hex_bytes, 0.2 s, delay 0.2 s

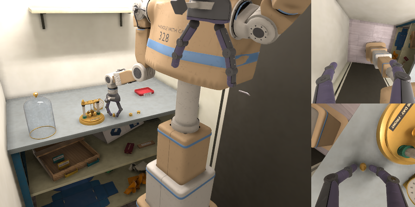R -236 690 1287, 0 100 -1, -93 0 37, 28, tips 0 -23 146, 0 22 147. L 98 139 464, 0 100 0, -64 0 76, 126, tips 0 75 146, 0 -74 147. Base. Camera 1507, 2 43 90, 100 -4 0

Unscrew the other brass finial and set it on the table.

80C81A6CB7FF7FD855C68800800800800800800800800800800800800000800800800800800800800800800
